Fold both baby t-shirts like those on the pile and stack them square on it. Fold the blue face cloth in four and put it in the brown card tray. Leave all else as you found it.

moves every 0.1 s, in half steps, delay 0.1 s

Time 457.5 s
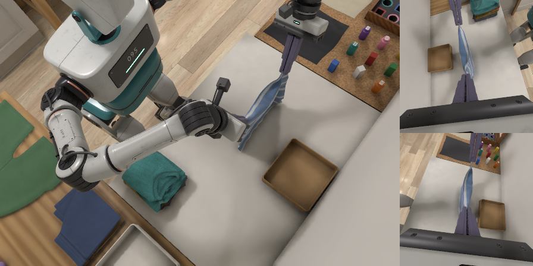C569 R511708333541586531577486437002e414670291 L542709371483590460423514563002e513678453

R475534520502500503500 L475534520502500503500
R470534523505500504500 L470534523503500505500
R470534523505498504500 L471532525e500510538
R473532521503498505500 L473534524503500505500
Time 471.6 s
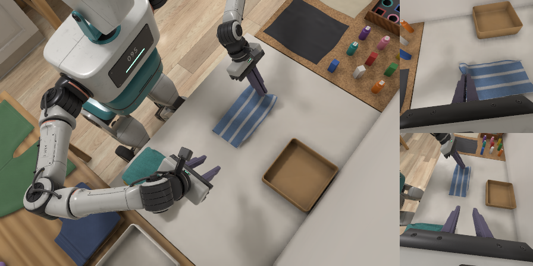C569 R487716304536582544577500437039e390682276 L531752376542584465437500423004e512692475

L475462471
L474468469
L473476467
L473478465
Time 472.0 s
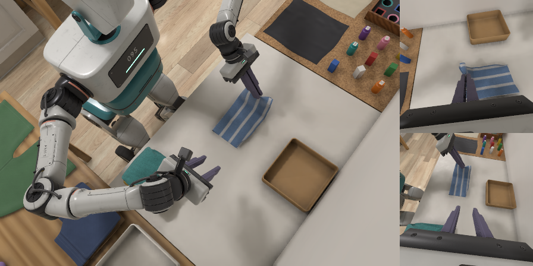C569 R487716304536582544577500437039e390682276 L525744370542584466437500422004e514687468

L472482466
L470488462e499480453
L471492464
L482496478
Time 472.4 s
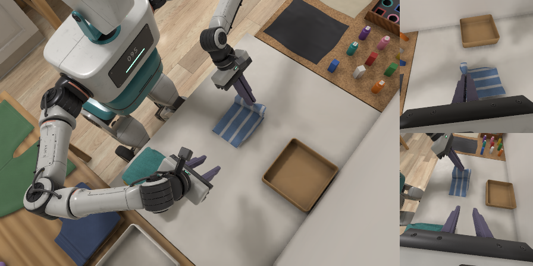C569 R487716304536582544577500437039e390682276 L519740362542584466437500422004e514684458

hold
L500500500
hold
hold
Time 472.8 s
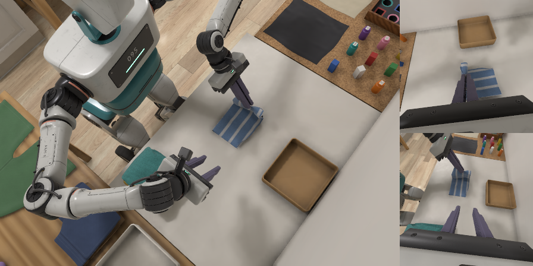C569 R487716304536582544577500437039e390682276 L518740360542584465437500422004e514683454

R499500498 L498502497502500499500
R502498492 L488506484507500493500
R504494483 L477510470513500487500
R503492479 L472514466518500484500
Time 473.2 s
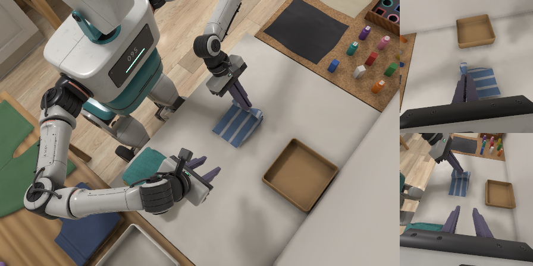C569 R487715303536582544577500437039e390682276 L516741358545584469437505423004e514682451

R505492481 L473516467518500484500
R506492482 L477516470517500485500
R505494485 L479518473518500487500
R503496486 L480518475514500489500
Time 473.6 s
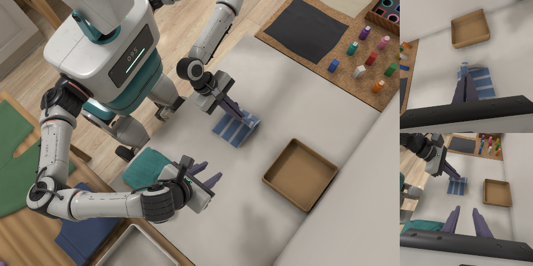C569 R488714299536582545577500437039e392681277 L510745351554582480438522424004e510679431

R504496488 L482520478509500492500
R504496488 L483522480507500493500
R503496489 L483524480509500492500
R503496489 L484526482509502492500
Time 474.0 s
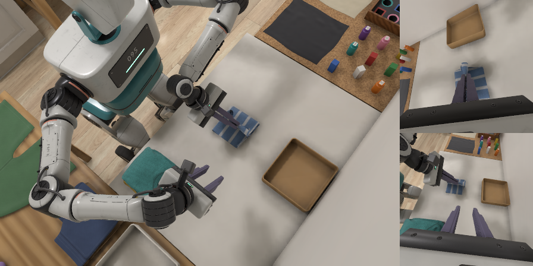C569 R489713296536582545578500437039e394681277 L506749346560579487441532426004e505680419

R504498491 L488528484507502493500
R503498493 L490530487507500493500
R501500494 L491528489509500495500
R501500497 L493516493507500496500
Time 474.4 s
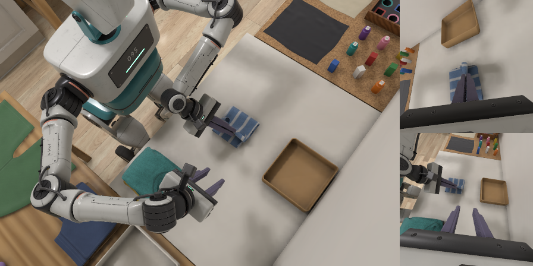C569 R489712294536582544577500437039e395681278 L503756342564577492442540429004e501683409

hold
R500500500 L500500500
hold
hold
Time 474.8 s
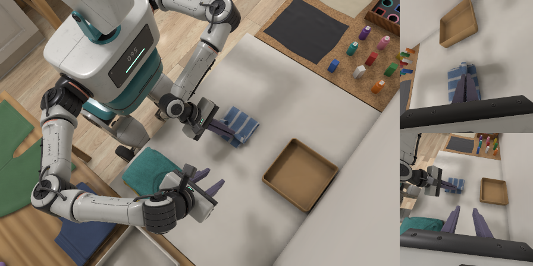C569 R489712294536582544577500437039e395681278 L503757342565576493443542430004e499684406

L499504498
L498508497500500500510
L495508496500500500506
L496504498500500500516
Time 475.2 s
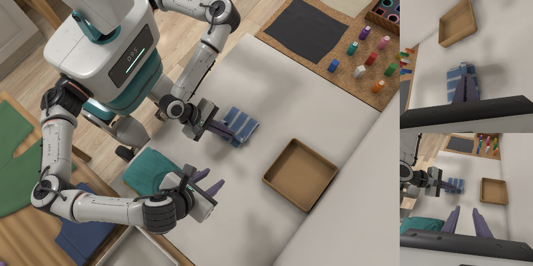C569 R489712294536582544577500437039e395681278 L502758341565576493443542430004e499685406

L499502498
hold
L499500498
L497500495
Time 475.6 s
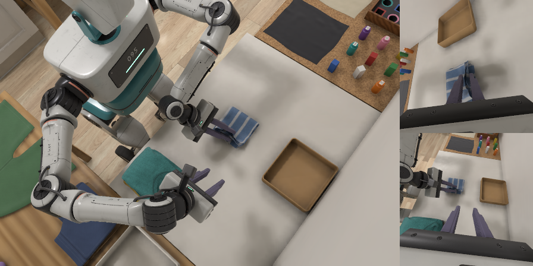C569 R489712294536582544577500437039e395681278 L502758341565576493443542430020e498685405

L493500493
L491500489
L488500484
L484500482
